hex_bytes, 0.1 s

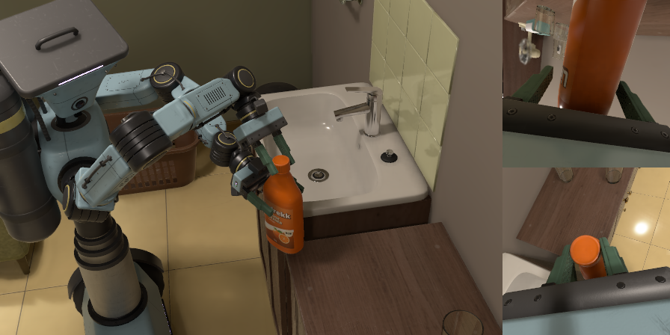R 12 867 1094, 45 71 -54, -78 1 -63, 40. L 15 971 1092, 68 25 -69, 71 0 70, 96. Camera 1141, -4 62 78, 100 6 0

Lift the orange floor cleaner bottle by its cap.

800800800800800800BA6802805809800800800214
